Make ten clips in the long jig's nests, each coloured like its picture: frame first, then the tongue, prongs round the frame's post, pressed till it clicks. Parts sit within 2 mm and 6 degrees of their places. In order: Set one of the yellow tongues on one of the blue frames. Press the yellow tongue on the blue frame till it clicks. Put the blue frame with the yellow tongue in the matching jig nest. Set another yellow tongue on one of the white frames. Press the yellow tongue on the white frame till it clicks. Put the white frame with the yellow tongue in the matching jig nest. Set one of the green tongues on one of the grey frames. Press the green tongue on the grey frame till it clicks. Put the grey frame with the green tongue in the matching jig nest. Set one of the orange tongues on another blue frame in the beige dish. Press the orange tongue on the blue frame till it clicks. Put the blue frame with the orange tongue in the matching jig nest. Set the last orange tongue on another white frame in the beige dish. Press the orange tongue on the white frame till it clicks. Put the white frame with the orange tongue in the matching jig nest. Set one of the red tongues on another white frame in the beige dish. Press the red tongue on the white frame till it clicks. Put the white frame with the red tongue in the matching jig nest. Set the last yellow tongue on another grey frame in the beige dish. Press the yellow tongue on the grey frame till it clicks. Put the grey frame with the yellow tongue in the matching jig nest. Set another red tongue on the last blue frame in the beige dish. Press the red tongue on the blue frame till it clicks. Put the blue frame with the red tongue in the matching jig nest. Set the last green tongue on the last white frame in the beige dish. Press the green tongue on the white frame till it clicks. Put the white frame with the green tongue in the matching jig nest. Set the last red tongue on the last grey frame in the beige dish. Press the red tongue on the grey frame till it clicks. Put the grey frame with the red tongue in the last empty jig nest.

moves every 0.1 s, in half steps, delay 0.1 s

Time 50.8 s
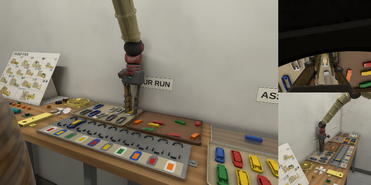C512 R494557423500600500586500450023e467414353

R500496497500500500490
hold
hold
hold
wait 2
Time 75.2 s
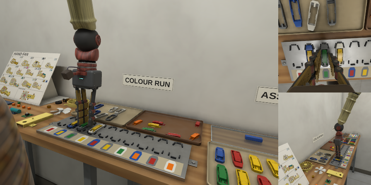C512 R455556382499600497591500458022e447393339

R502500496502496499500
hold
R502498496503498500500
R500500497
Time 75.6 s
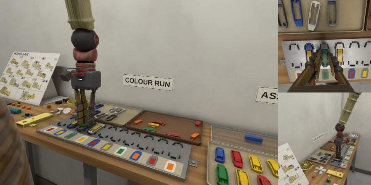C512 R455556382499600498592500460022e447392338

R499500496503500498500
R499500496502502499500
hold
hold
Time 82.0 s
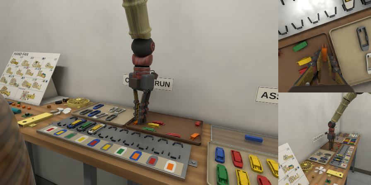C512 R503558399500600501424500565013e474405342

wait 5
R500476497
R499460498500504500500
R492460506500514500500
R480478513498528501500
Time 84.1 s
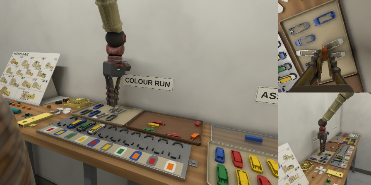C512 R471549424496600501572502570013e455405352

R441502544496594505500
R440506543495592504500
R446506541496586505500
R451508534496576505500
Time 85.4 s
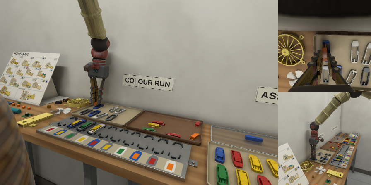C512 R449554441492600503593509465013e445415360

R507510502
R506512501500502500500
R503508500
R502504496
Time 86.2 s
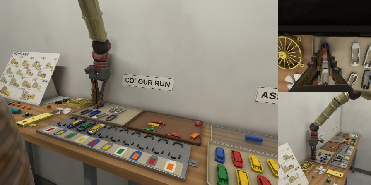C512 R451556442492600503593509464013e446417361

R507502492
hold
hold
hold
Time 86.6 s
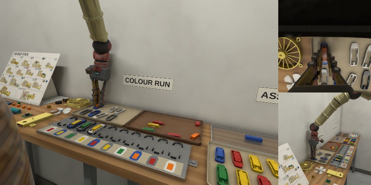C512 R451556441492600503593509464013e446417361

R501500494
R498498494500500500510
R498498494500500500506
hold
hold
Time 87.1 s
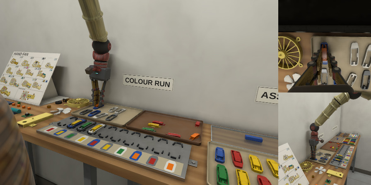C512 R451556441492600503593509464016e446417361

R502496496
R502492496
R502488499
R502488506499500498500
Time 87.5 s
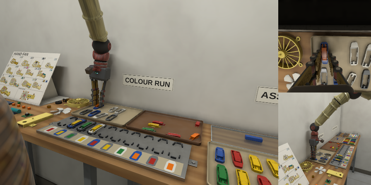C512 R451556441492600503593509464019e446416361

R502488513498500497500
hold
hold
hold
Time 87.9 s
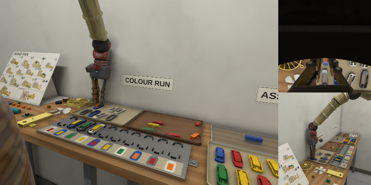C512 R451555443493600502593507464019e445418362

R500494497502500499487
hold
hold
hold
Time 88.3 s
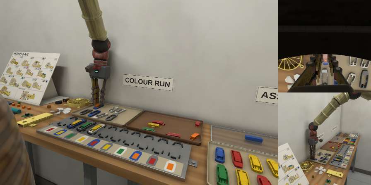C512 R451555443494600502593506464014e445417361

hold
hold
R502498496
R500504497
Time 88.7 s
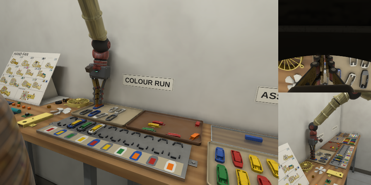C512 R451555443494600502593506464003e445417361

R499510496
R498514494
R497520492
R497528490
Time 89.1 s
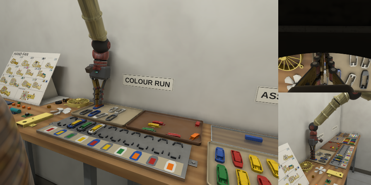C512 R451555443494600503593506464002e445418362

R496534488
R496540485498500501500
R497544482
R497548482
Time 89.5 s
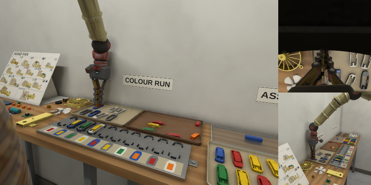C512 R452555443494600503593507464000e445419362

R497552480
R499554478
hold
hold
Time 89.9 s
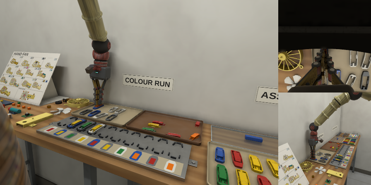C512 R452555443494600504593507464000e445419362

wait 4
R498544481
R498534484
R499524488
R498514491497500500507
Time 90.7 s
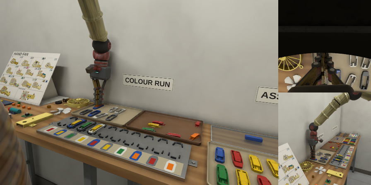C512 R452555443493600503593507464000e446419362

R498506494
R499500496
R498490497
R498482497
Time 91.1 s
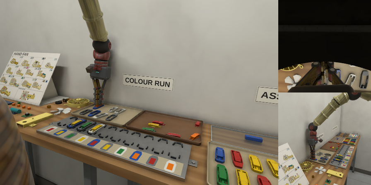C512 R451555443493600501593507464007e445418362

R499484496
hold
hold
hold
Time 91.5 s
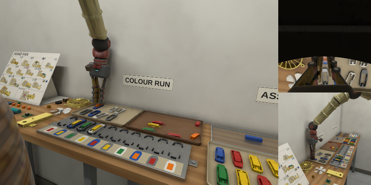C512 R451553443494600502593507464013e445417361

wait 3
R502498499500500500494
hold
R500502497
R500504497
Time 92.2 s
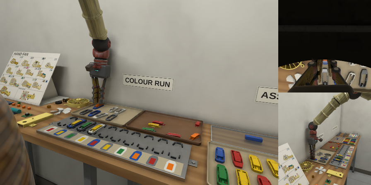C512 R451554443494600502593506464010e445417361

hold
hold
R500500497
R499506496
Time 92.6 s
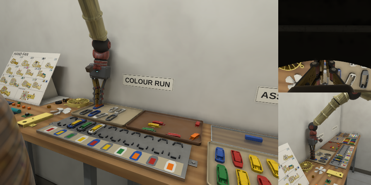C512 R451555443494600502593506464004e445418362

R498512494
R497516492
R497524490
R496530488500500500500
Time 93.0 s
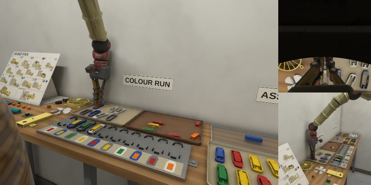C512 R451555443494600502593507464003e445418362

R496536485
R495540484498500501497
R497546482
R497548480
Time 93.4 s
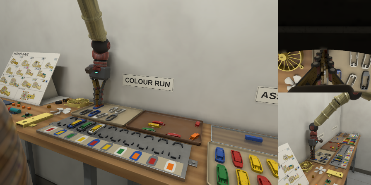C512 R451556443494600504593507464000e445419362

R499550478
R499552478
hold
R499550478494500499507
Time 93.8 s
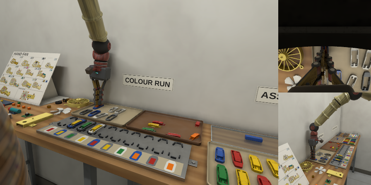C512 R451557442493600504593508464000e446420362

hold
hold
R498546481496500498497
hold
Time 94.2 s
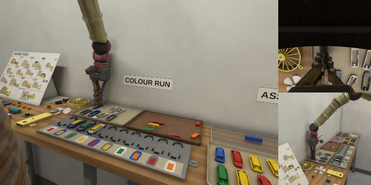C512 R451557442493600504593508464000e446420362

hold
R498546481497500500500
hold
hold
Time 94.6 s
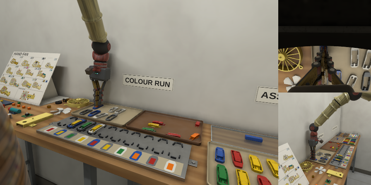C512 R451557442493600504593508464000e445420362

hold
R499534486
R499524488
R498514491
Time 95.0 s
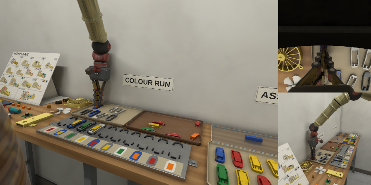C512 R451557442493600503593507464000e445420362

R498504494499500498528
R496496498497500492500
R496488501495500486500
R496488501
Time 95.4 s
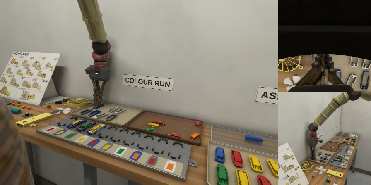C512 R451557443495600501593505464000e444419362

hold
R504496495502500499500
R502504496
R500508497
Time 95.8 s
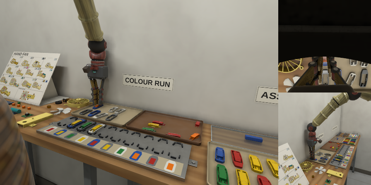C512 R451556443500600500593500464015e442419362

R499508498
R502502499
hold
R500496497500500500483
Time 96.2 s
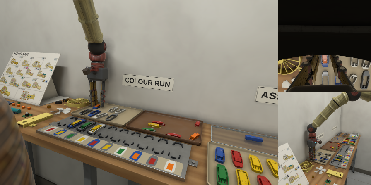C512 R450558443500600500593500464034e442420363

R500496497
hold
hold
hold
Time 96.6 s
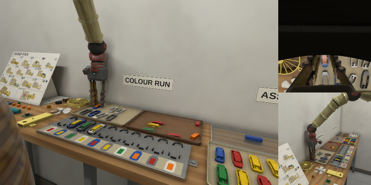C512 R450558443500600499593500464028e442420363

hold
hold
hold
R500496497500500500490
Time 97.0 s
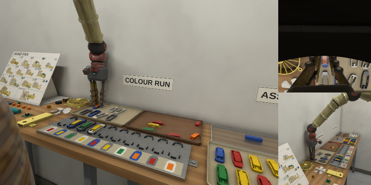C512 R451558443500600499593500464023e442420363

hold
hold
hold
hold
hold
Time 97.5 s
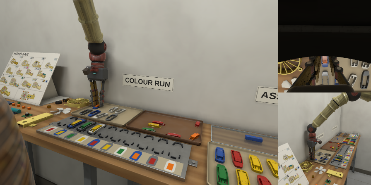C512 R450558443500600499593500464022e442420363

R500478497
R502460496500502500500
R509460486500514500500
R520476467500528500500
R534486449498550501500
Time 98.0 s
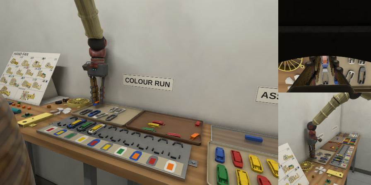C512 R451552442500600499591499458022e443415360

R545486434498570501500
R553488420497584500500
R557486412497592500500
R560488410494594499500
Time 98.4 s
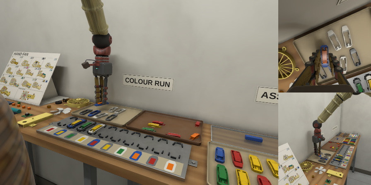C512 R460550430499600499565500424022e448408355

R560490410494594499500
R561492412496596498500
R560494410495596496500
R560494410495596496500
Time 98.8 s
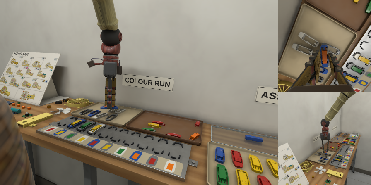C512 R472549412498600497502497400022e455400347

R560496410495594496500
R560498410495594496500
R560500410494596495500
R560500413494596495500
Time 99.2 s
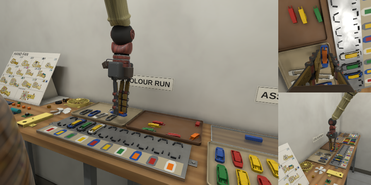C512 R485549391497600496432495427022e465393337

R558500411494594495500
R560504410494594495500
R558504411495594494500
R553506418495588494500
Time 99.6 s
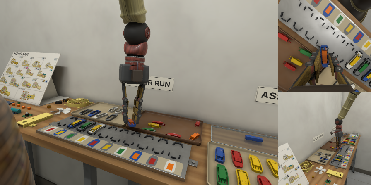C512 R498550373496600494401496487022e474391329

R547506430495576494500
R536508448494556495500
R524508465495538496500
R511504482498520497500
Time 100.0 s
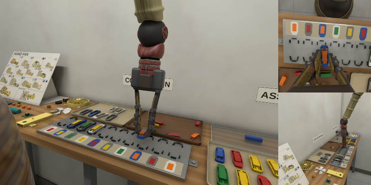C512 R507552359496600492407499536022e479391324

hold
hold
hold
hold
